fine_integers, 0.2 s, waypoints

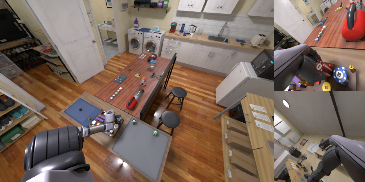R 317 -250 429, 88 0 -47, 47 0 88, 96, tips 15 -12 123, 26 105 124, 5 106 125, -16 106 122, -40 102 103. L 217 574 99, 0 0 -100, -17 -99 0, 32, tips 15 -23 124, 23 -70 125, 5 -69 125, -12 -43 56, -28 -40 51. Base. Head 59 48. Camera 200 68 998, 34 57 -75, 86 -51 0
31744,-25044,42879,15635,15603,9337,9600,1502,-1206,12306,2592,10545,12443,500,10636,12531,-1610,10621,12173,-3973,10204,10317,21658,57380,9938,-31267,2649,-47,3160,1505,-2264,12404,2252,-6965,12498,500,-6882,12511,-1176,-4271,5574,-2777,-4027,5072,0,0,0,10341,8406

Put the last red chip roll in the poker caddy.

31744,-25008,42784,15817,15612,9255,9600,1499,-1201,12307,2591,10539,12445,500,10631,12533,-1610,10615,12175,-3972,10200,10320,21722,57406,9572,-31261,2653,-58,1784,1618,-3949,12003,2154,-6094,12296,500,-6007,12213,-1165,-4275,5566,-2736,-3954,5131,0,-13,0,10315,8414
